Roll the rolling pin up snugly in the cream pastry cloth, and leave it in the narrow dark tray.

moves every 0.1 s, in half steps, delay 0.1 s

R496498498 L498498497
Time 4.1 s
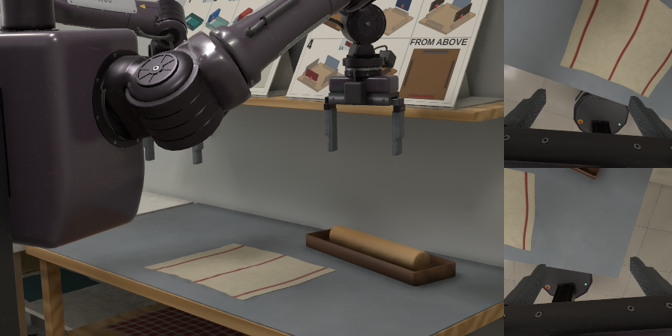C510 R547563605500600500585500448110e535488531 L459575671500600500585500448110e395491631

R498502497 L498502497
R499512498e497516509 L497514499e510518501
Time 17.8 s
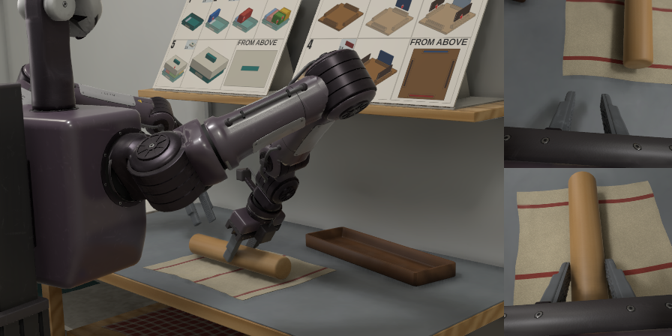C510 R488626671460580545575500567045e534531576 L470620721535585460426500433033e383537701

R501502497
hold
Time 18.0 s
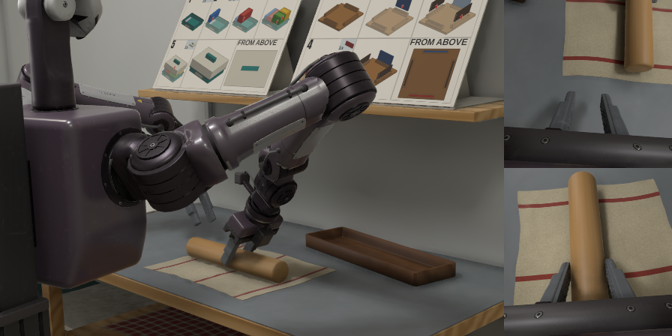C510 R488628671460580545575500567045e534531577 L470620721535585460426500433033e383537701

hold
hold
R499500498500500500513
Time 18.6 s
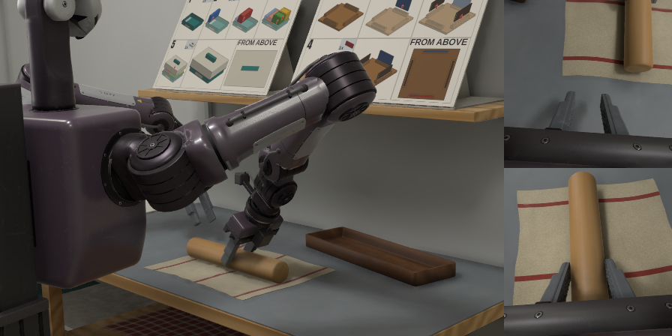C510 R488628671460580545575500567045e534531577 L470620721536585460426500433033e383537701

hold
hold
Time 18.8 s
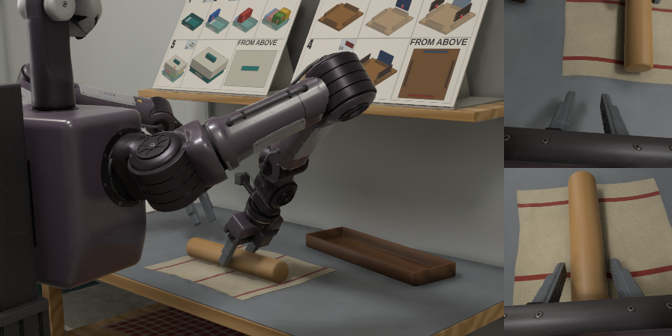C510 R488628671460580545575500567058e534531577 L470620721535585460426500433033e383537701

R499496498
R501488497 L504500495
R501474497499500498496 L510502493
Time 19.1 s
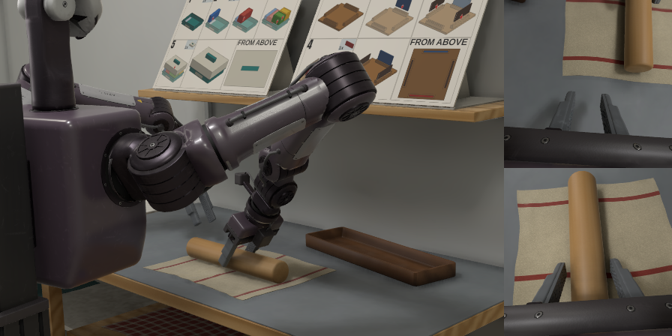C510 R488628671460580545575500567058e534531577 L470620721535585460426500433033e383537701

R503460498 L518506491
R512450500499500498490 L527510487
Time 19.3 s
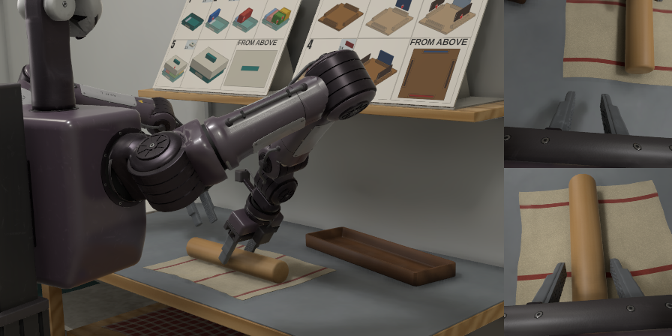C510 R488625670460580544575500567058e534530576 L471620721535585460425500433033e384537701

R534462497496500498500 L535514484
R558478498496500498494 L541514483
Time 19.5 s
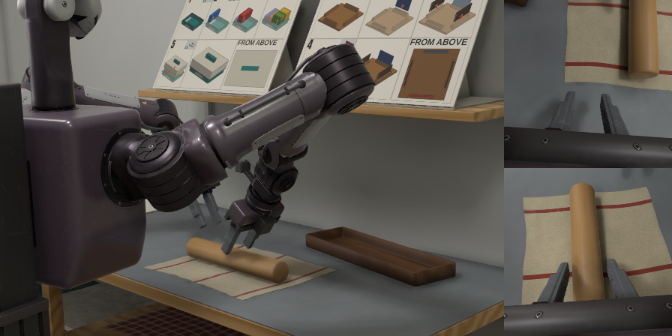C510 R489620671461581544575500567048e533528574 L474621720535585460425500433033e387538701

R574492497498500497500 L543514482
R582500497498500497496 L544516479
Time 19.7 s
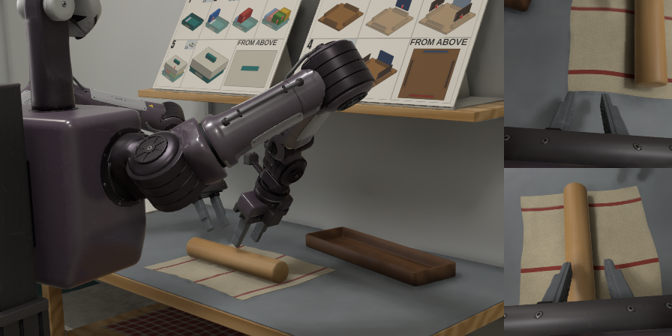C510 R495618670461582543575500567042e533527571 L479623718536585460425500433033e390540701

R582508497 L542516480
R578516499498500497496 L538516485
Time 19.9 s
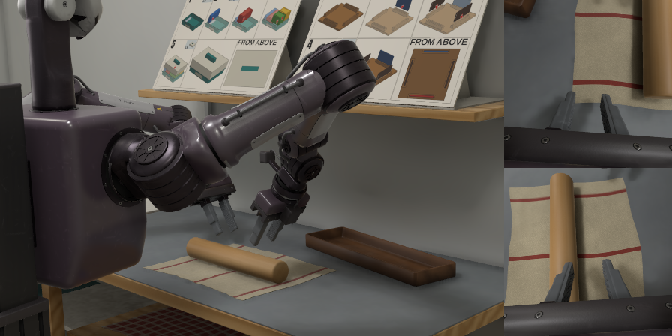C510 R504618670462582542575500567038e533527570 L484625716535585460425500433033e394542700

R575526499 L530516488
R573536498496500498500 L522514490
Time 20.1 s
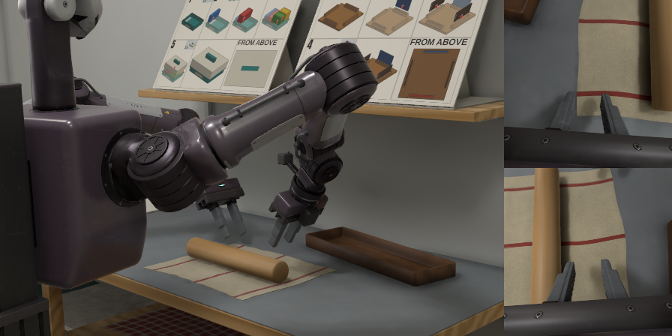C510 R513619670463583542575500567034e533528570 L489627714535585460425500433033e398544699

R565538498496500498500 L512514492
R554534498498500497500 L504512495
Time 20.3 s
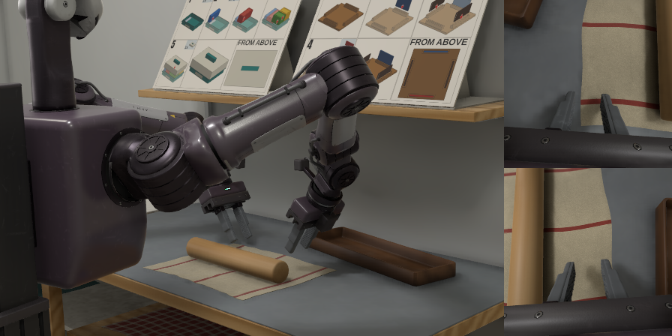C510 R522624670463584540574500567034e534529572 L492629713535585460425500433033e401545699

R533530500 L499510498
R514524500 L497508499
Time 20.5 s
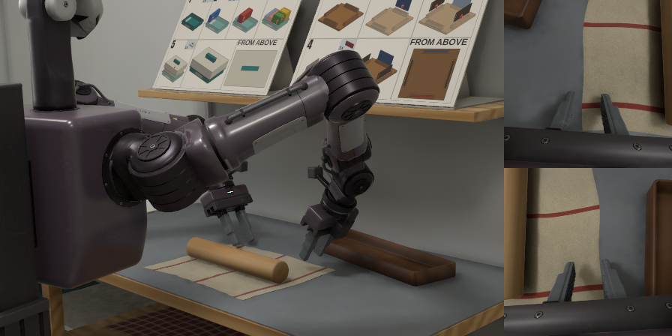C510 R528628670464584540574501567034e534531574 L492631713535585460425500433033e402546699

R503518498 L496506498
R499510498 L496506498
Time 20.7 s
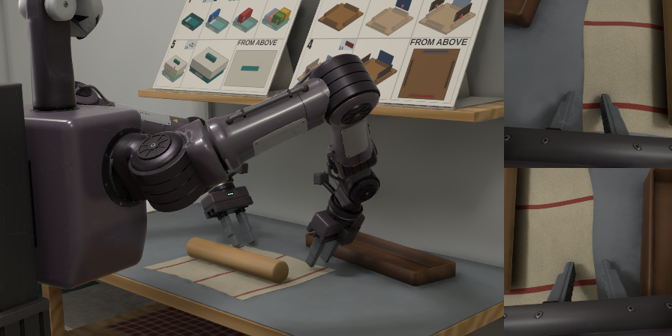C510 R531631670464585539574500567034e535533575 L493632713536585460425500433033e402547699

R497504499
hold
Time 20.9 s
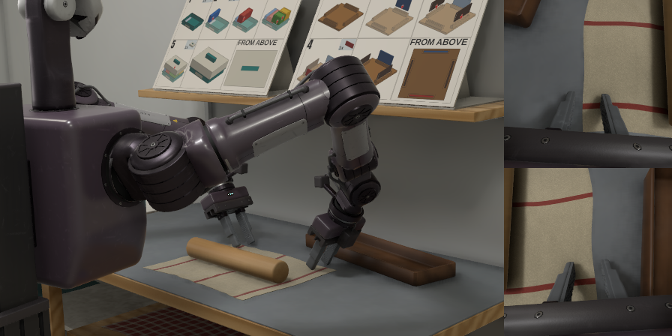C510 R531632670464584540574500567034e535533576 L493632713536585460426500433033e402547699

hold
R495504496499500498491 L492506495501500502492
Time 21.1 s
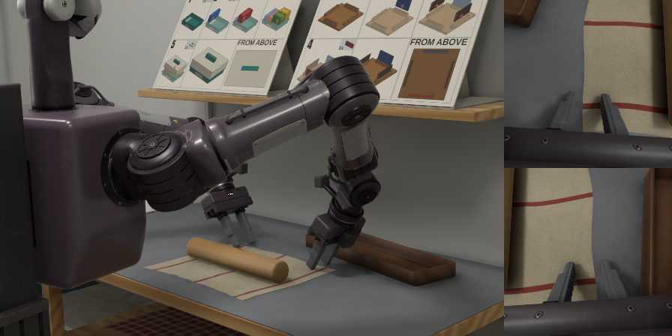C510 R531632670464584540574500567034e535533576 L493632713536585460426500433033e402547699

R491504494499500498483 L490504492501500502484
R490504492 L489504490500500500500
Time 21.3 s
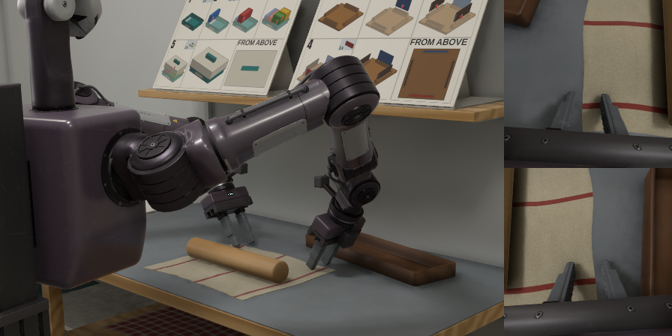C510 R531632670465585540574500567034e535533576 L492632713536585461426500433033e402547699

R490504492500500500481 L486504490500500500477
R492504495 L487504492
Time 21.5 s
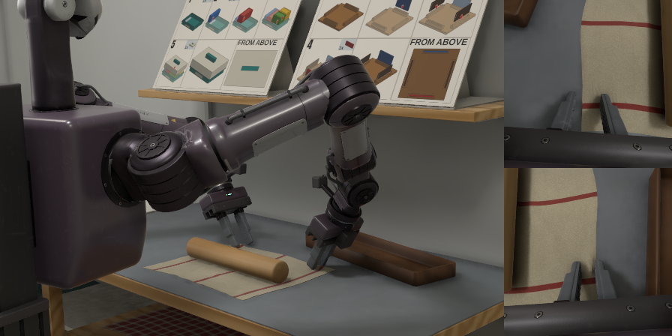C510 R529632668464585539574500567011e535533575 L491632711536585460425500433025e401547699

R495504496499502498495 L493504497500500500491
R491504494 L494504494500500500495
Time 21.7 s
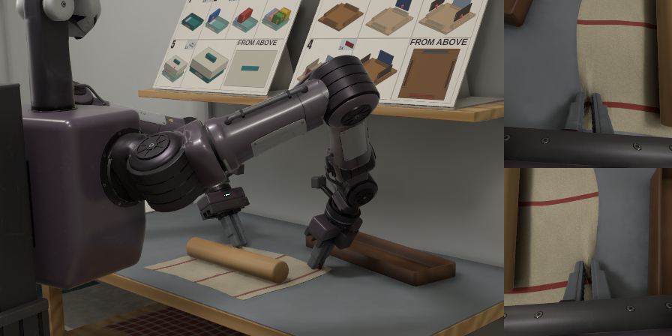C510 R529632668464585539574500567004e535533575 L490632711536585461426500433007e400547699

R492504495 L492504495
R494504494500500500500
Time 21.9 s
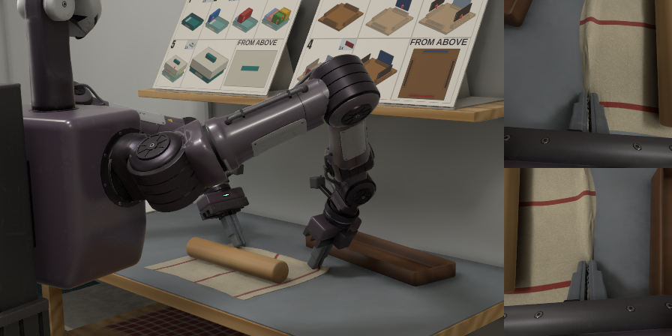C510 R528632668465585540575500567002e535532574 L490632711536585461426500433003e399546700

R494504494
hold
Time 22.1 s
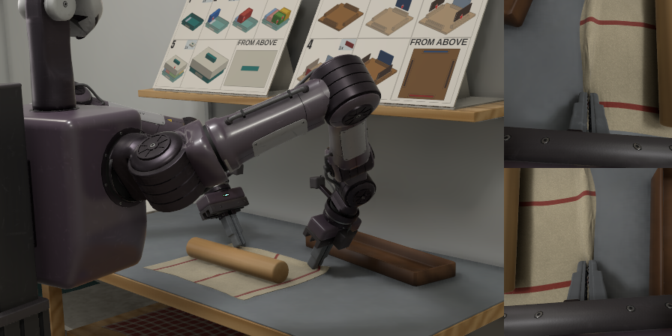C510 R528632668465585540574499567002e535532574 L490631711536585461426501433003e399546700

hold
R493494493 L491494494
R489480490 L489480490
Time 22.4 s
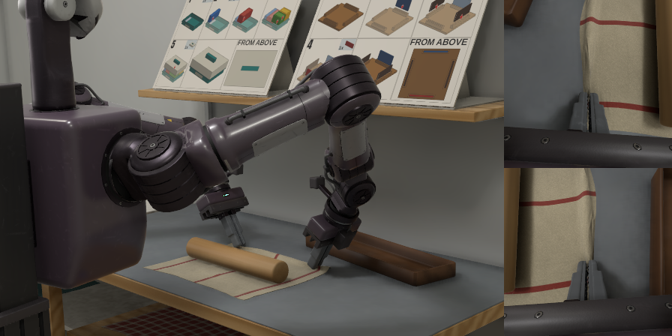C510 R528632668465585540574499567002e535533573 L490631711536585461426501433003e398546700

R486456490 L486458490
R483442485 L481442486
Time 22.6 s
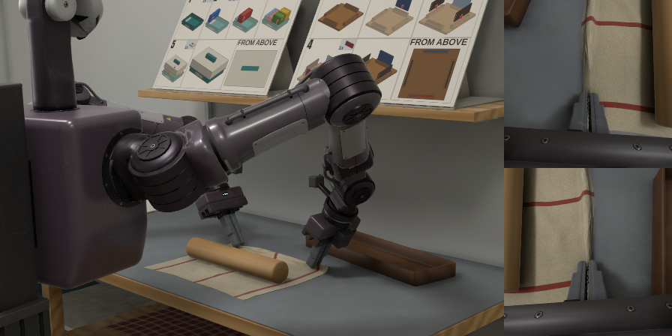C510 R528630667465585540574500567002e535532572 L489630710536585461426500433003e397545700

R477438479 L475436480
R472440475 L472440475e469462496
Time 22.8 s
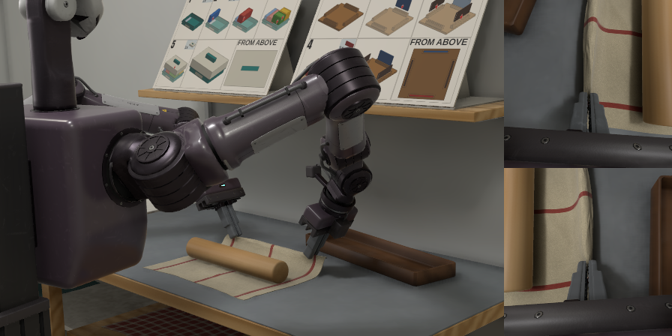C510 R525622665465585540575500567002e533527566 L487622708536585461426501433003e392540700

R467446471 L467448471500500500500
R464454466501500497500 L462456467502500499500
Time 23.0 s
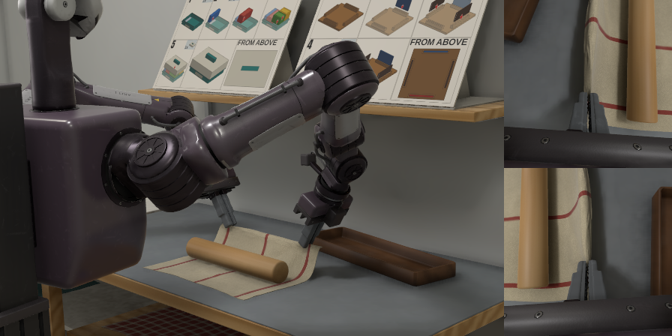C510 R522616662465585540575500567002e532525561 L484616705536585461426501433003e387535700

R460464464506498494500 L457464463504500495500
R456474462507498493500 L456472462506500491500
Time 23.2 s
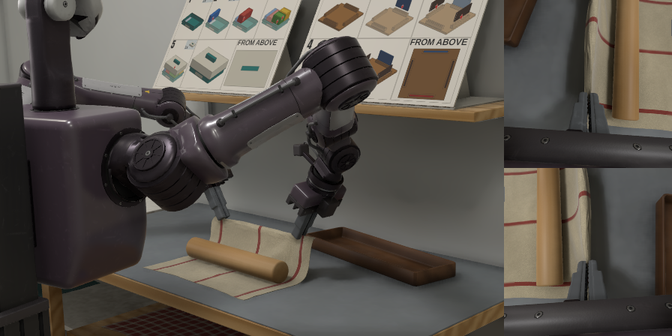C510 R518611659466585541575498567002e531525555 L480611701537585462426502433003e379534700

R455486460508500490500 L455484460508500490500
R455494460508500490500 L455496460509500492500
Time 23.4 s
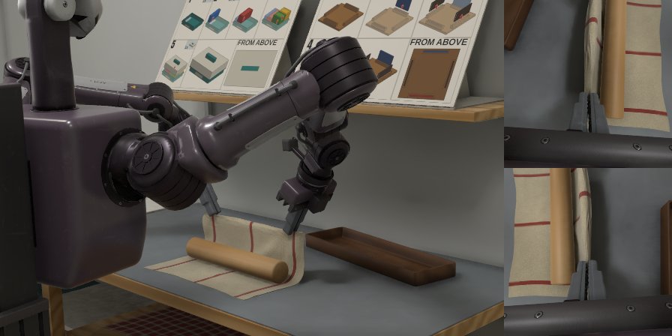C510 R513609654469585543574494567002e530526549 L475609697540584464426507433003e371534700

R456504462510500489500 L456506462510500489500e439506494
R461514466511500488500 L461514466511502488500
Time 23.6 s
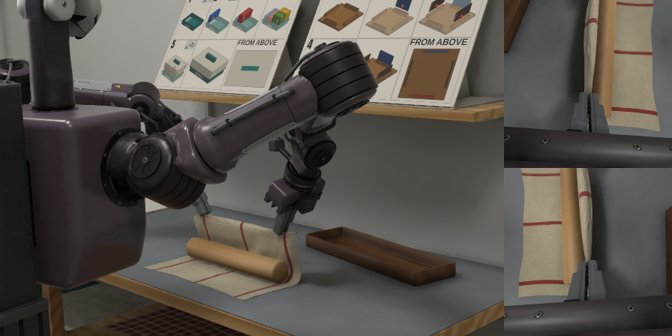C510 R510609651471584545574490567002e530527546 L471609694542584467426510433003e367534700

R468522469511500488500 L465522468511502488500
R473526472510500489500 L471526474510500489500
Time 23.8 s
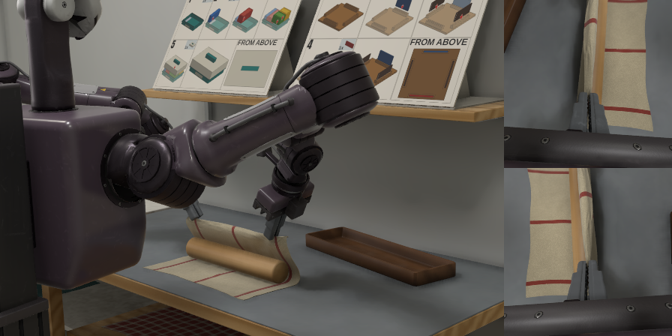C510 R505610647475584549573483566002e530530540 L467610690546584470427517434003e360535699

R480522480506500491500 L479522483506500491500
R487514487506500494522 L488516489506500494522
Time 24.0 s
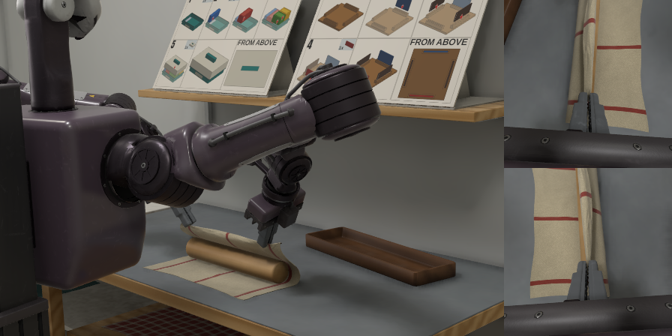C510 R502613644479583552573478565002e530534537 L464613687550583473428522435003e355537699

R493508493 L493508493
hold
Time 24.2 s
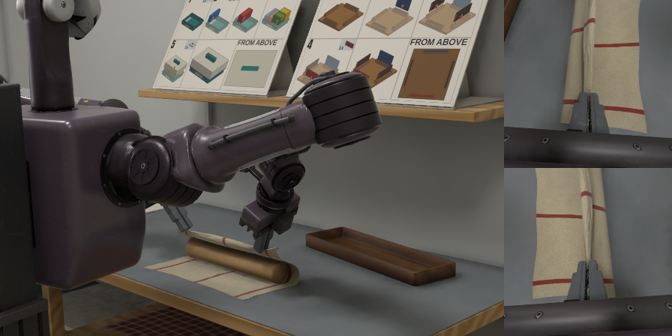C510 R501615643481582554572475565002e530537535 L463615686552582475428526435003e353539699

hold
hold
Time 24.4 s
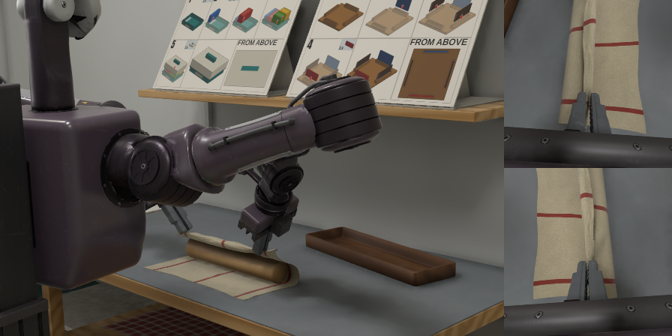C510 R501615643481582554572474564004e530537535 L462615686552582475428526435013e352539699

hold
R500498500500500500507 L500500500500500500507
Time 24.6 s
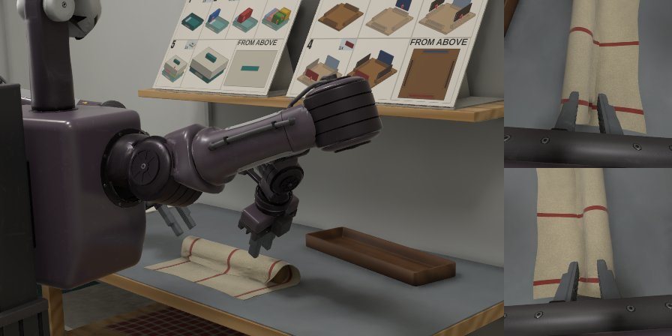C510 R501615643481582554572474565024e530537535 L462615686552582475428526435025e352539699

R507498510497500502500 L510500505497500502500
R514500522494500506507 L524500511494500506507
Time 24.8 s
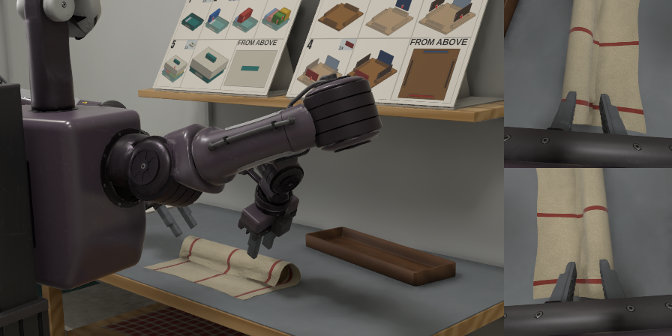C510 R501615643481582554572474565031e530537535 L462615686552582475428526435032e353539699

R525502539489500512500 L544502519489500512500
R534502549485500517500 L557502525485500517500
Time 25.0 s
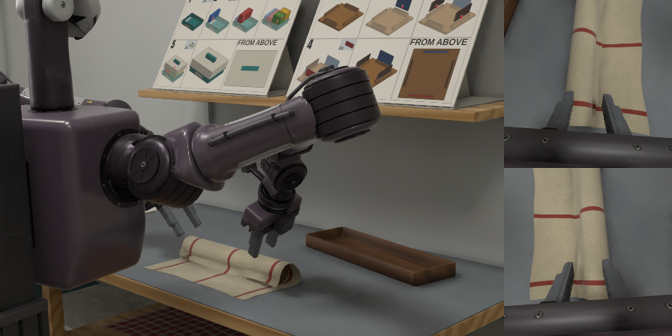C510 R503616646478583551573479565038e531531543 L466616687549583473427521435039e361538701

R536506553485500517500 L560504526485500517500
R530508547486500516500 L551508524485500517500
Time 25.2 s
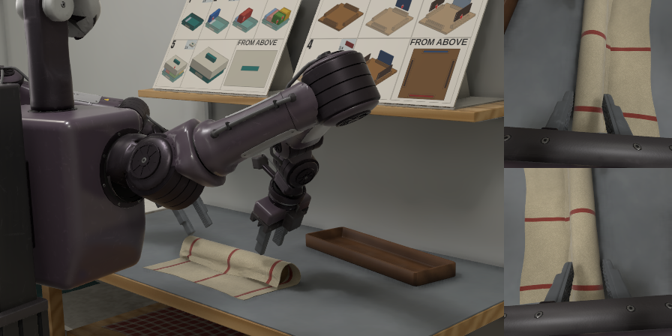C510 R506616651474584547574486566038e531528548 L471616690544584469426514434039e367537701

R520508530489500512500 L534510516489500512500e573498498
R511508514494500509500 L517508508493500507500
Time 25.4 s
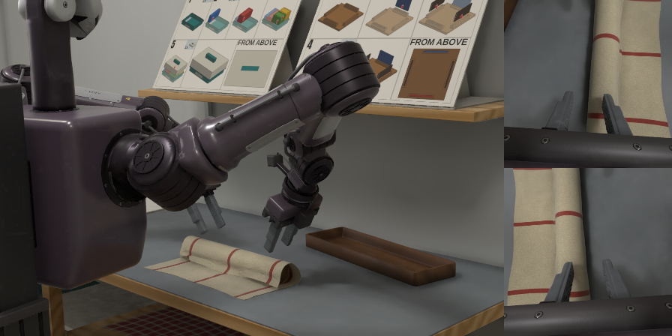C510 R510617657468585542574495567038e532526556 L478617693539585463426505433039e377537702

R502504503498500504500 L504504502
hold
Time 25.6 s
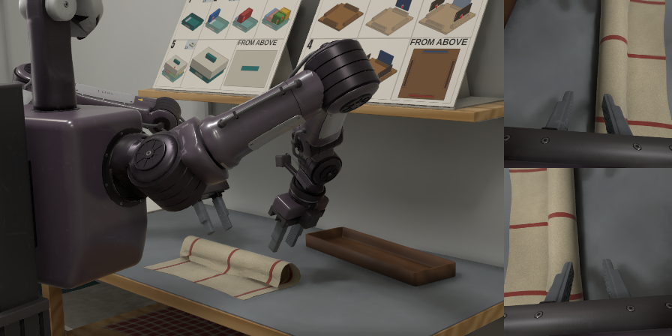C510 R512618659465585540574499567038e532526560 L480618694536585461425500433039e382537701

R497498499500500500500 L497498499
L498498501500500500500
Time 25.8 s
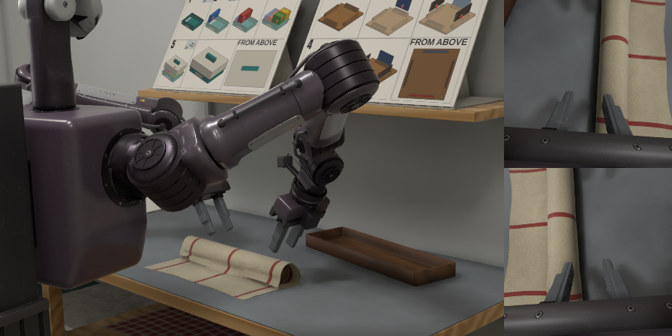C510 R512619659465585540574500567038e532526560 L480618694536585461426500433039e382537701

hold
hold
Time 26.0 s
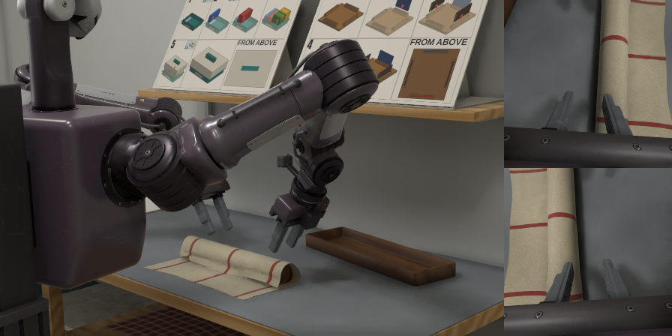C510 R512619659464585539574500567038e532526560 L480618694536585461426500433039e382537701

R498514497 L496516498
R494526494 L491528494
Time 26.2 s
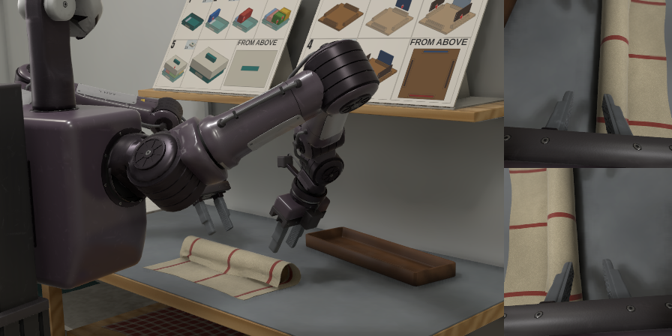C510 R512619659464585539574500567038e532526560 L480618694535585460426500433039e382537701

R484516486 L484516486
R474500474 L473502477
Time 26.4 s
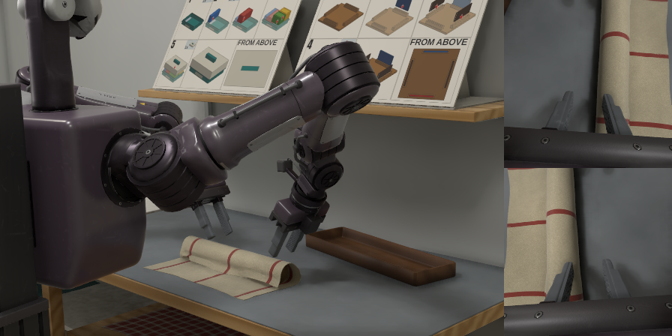C510 R512621659464585540574500567038e533527561 L480621694536585460426500433038e382538702

R468500469 L466502470
R468502469 L466504470
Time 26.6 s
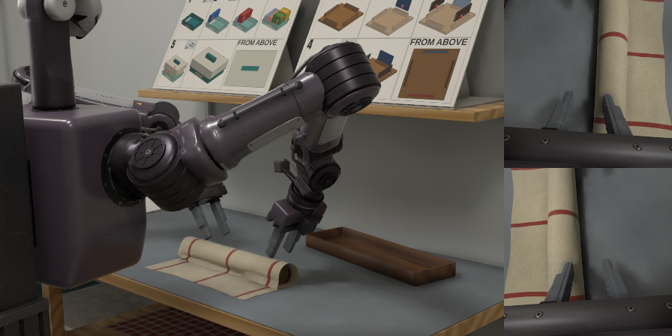C510 R509621656464584540574500567038e533527559 L478620692536585460426500433038e380538702

R469506470 L468506473
R469508470 L468508473
